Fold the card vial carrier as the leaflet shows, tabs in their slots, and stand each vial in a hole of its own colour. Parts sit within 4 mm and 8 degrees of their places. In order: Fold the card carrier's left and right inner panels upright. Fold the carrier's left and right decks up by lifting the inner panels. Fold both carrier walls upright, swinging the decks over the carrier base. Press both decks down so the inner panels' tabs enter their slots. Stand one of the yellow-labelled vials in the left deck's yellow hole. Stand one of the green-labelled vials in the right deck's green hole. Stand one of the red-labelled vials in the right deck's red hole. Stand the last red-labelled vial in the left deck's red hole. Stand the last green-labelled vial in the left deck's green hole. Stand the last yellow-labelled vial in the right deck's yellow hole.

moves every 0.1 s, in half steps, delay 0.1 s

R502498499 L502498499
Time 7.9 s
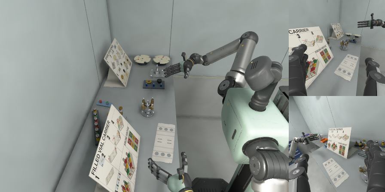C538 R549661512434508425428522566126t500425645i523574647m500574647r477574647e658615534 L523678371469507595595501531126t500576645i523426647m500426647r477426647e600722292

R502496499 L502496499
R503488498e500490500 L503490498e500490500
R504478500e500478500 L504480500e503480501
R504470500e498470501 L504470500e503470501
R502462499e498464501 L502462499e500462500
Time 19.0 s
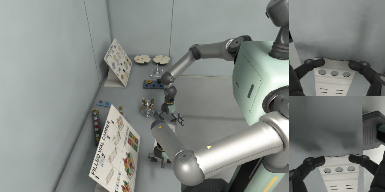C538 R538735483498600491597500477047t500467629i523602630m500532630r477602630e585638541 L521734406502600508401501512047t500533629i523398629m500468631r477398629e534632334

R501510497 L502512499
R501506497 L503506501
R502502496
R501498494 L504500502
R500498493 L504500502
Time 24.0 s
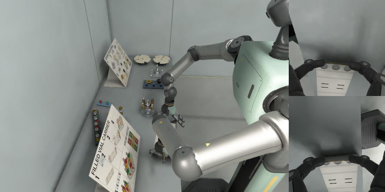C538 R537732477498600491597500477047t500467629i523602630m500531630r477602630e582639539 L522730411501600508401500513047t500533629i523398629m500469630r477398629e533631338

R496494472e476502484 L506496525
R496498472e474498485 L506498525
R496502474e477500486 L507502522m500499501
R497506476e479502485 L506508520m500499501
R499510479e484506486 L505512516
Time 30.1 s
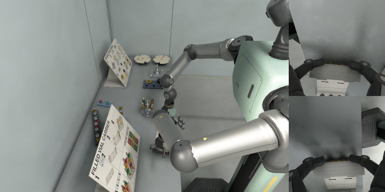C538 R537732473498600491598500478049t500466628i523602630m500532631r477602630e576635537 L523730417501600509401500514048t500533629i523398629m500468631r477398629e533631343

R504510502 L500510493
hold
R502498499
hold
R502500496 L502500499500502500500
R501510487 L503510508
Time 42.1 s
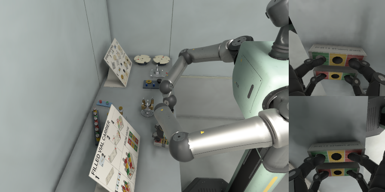C538 R533730452495598481597500477052t500465634i523602630m500534636r477603629e567639529 L527729438504598519403499522051t500535634i523398629m500466634r477397629e533634355

R506486501m500505500 L502486496t500504501m500499500
R504478507t500499499m500502499 L501478490t500502499m500500499
R505470516502500499500t500501498m500498498 L498468478498500501500t500499497e490476485
R510464527t500502497m500497498 L494462468t500498497
R512468537503500501500m500497498 L491468456497500499500t500498498
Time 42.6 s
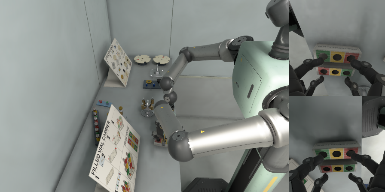C538 R534725455496598482597500477057t500462635i523602630m500537636r477603629e568636531 L526723435504598518403499522055t500538634i523398629m500465634r477397629e532631353

R514476545 L490476447
R509488530502500499500 L495486465
R504496510 L499494487
hold
hold
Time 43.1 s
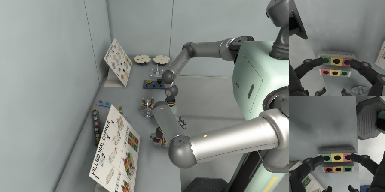C538 R535721462496598483597500477054t500464632i523602630m500535634r477603629e572632537 L525719427504598517403500522054t500537633i523398629m500465634r477397629e531627345

hold
R503498498
hold
R503498498
hold
hold
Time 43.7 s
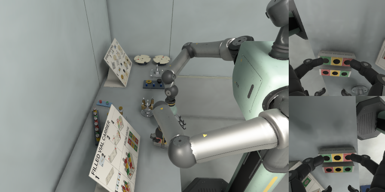C538 R535720462496598483597500477054t500464632i523602630m500535634r477603629e572632537 L525719427504598517403500522054t500537633i523398629m500465634r477397629e531627345

hold
Rt500495505m500505505
Rt500483512m500517511
Rt500471513m500527512
Rt500469509m500531508
Rm500520503
Rt500487500m500512500
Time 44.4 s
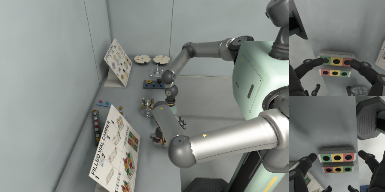C538 R536720462496598483597500477106t500439646i523602630m500562647r477603629e572632537 L525719427504598517403500522054t500537633i523398629m500465634r477397629e531627346

Rt500494499
hold
R502496496t500500499m500498500
R501486497503498501500t500504500m500494500 L502492496499500503500
R498472501508494502500t500507500m500491500e479482492 L503482493502500506500
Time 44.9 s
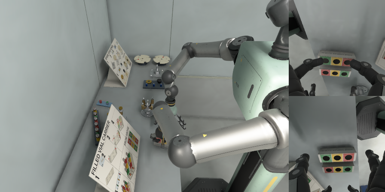C538 R536720462496598483597500477126t500426645i523602630m500573647r477603629e572632537 L525719427504598517403500522054t500537633i523398629m500465634r477397629e531627346

R493450507515488502500t500510500m500490500e459456488 L501470483501500509500
R486430516521482503500t500510499m500490499e446432482 L500460469500500512500
R474420538528476504500t500509499m500490499e444406483 L497456447501500516500
R465424560533474503500t500507499m500489499e452394480 L496460429502500518500
R458432576534474505500t500506500m500489500e469388489 L494468416501500516500
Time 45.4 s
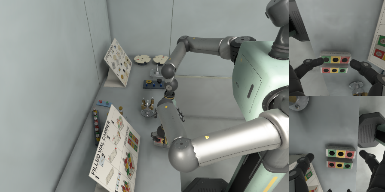C538 R532706468494600498599506491102t500438645i523602630m500558647r477603629e562617534 L524711421494598517403490522054t500537633i523398629m500465634r477397629e531623337

R456446584531476504500t500506500m500489501e485394491 L493476410502500515500
R455460594529478505500t500507500m500489501e495404492 L495482409502500515500
R452466601529478505500t500508500m500488500e501412490 L492484405501500513500
R455476601527478505500t500509500m500489500e508448497 L494490407500500512500
R457484605527478505500t500509500m500489500e515480509 L492494405500500514500
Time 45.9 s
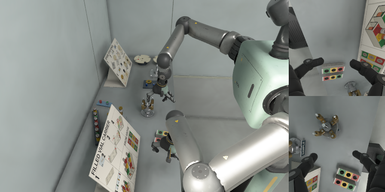C538 R518693492487596524598509517078t500447645i523602630m500542647r477603629e559589531 L521704396480596519406476522054t500537633i523398629m500465634r477397629e538617312

R462490604527478505500t500509500m500495500e516498514 L492494408501500516500
R465496610529478505500t500509500m500495500e518504517 L492498405502500515500
R471502608529478505500t500509500m500495500e525518525 L493498410502500515500
R476506608529478505500t500509500 L493500414501500516500
R484510595528478506500t500510500 L494502430501500516500
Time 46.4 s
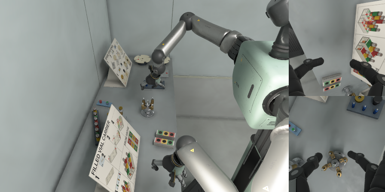C538 R506691526474585545591505541053t500460645i523602630m500530647r477603629e567589538 L519704368465592519411461522054t500537633i523398629m500465634r477397629e564615283

R490512582525480506500t500504499m500493498r500499501e533536529 L495502444501500513500
R499512558518486505500t500514497i500496503m500479493r500495504e530534526 L499500461501500509500
R502508534511492503500t500502500i500501499m500501500r500499500e521524515 L501500478
R502502515506496501500t500502500i500501499m500503501e506512506 L499500491
Rt500499501m500512503r500503498
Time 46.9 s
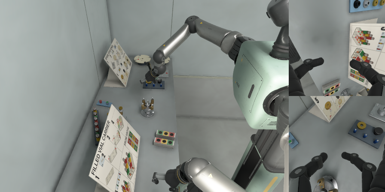C538 R504693543465576555584500554032t500470644i523601631m500520644r477600631e574595544 L518704356457588520414454522054t500537633i523398629m500465634r477397629e575614275

Rr500501500
Rr500501500
hold
hold
L504498502
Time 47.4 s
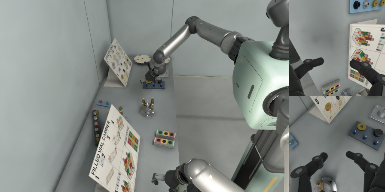C538 R503693543465576555584500554041t500470645i523602629m500529646r477603629e574595544 L517704356457588520414454522054t500537633i523398629m500465634r477397629e575614275

hold
hold
hold
B500498503
B499491510
B497481521
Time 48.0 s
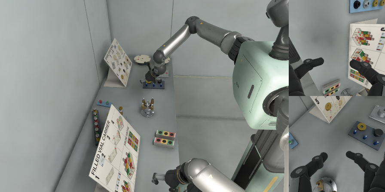C538 R503693542464576555584500554041t500470645i523602629m500529646r477603629e574595544 L518704356457588519414454522054t500537633i523398629m500465634r477397629e575614276

B495471532
B495462542
B494454551
B494448558
B493442565
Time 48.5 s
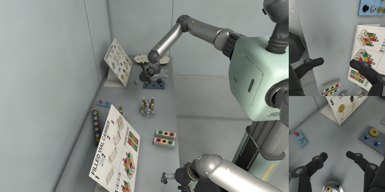C538 R490693541457576550576500565041t500470645i523602629m500529646r477603629e560595552 L529704358455588514412454510054t500537633i523398629m500465634r477397629e596614286

B494439569
B493436573
B493436572
L500500502 B493436572
B494437571
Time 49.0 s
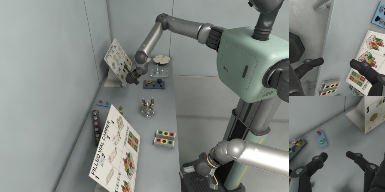C538 R463693532446576537556500583041t500470645i523602629m500529646r477603629e528595561 L549704366453588501412454487054t500537633i523398629m500465634r477397629e634614314

B494440568
B494447560
B494454553
B495461545
B496469535
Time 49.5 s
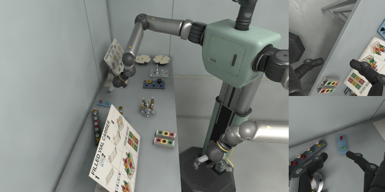C538 R441694518439576522534500594041t500470645i523602629m500529646r477603629e497595562 L565704378454588490418454466054t500537633i523398629m500465634r477397629e660614348

B497478524
B498488513
hold
hold
hold
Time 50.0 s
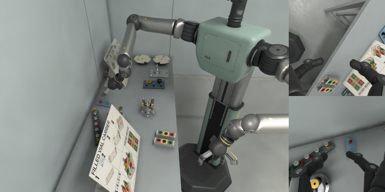C538 R435693513437576517527500596041t500470645i523602629m500529646r477603629e487595560 L570704383455588486421454459054t500537633i523398629m500465634r477397629e667614361

hold
hold
hold
hold
hold
